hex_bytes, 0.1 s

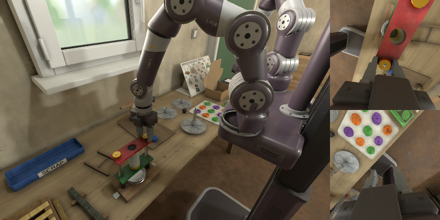R 448 393 926, 0 100 0, 98 0 19, 42. L -77 451 511, 0 100 0, -87 0 49, 39. Base. Camera 666, 1 53 85, 100 -1 0

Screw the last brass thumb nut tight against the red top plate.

8008008008008008008C4800800800800800800969800800800
